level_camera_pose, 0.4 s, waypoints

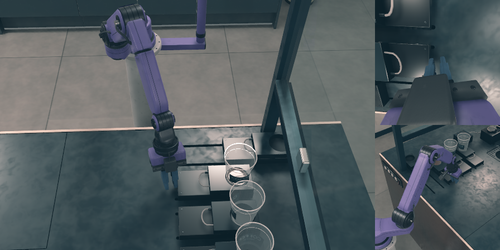R -35 1012 637, 7 96 -26, -96 0 -28, 15. Camera 1942, 1 76 65, 100 -1 0
R491753409507596474404500472015

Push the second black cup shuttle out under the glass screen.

R505753410508596474404500472016
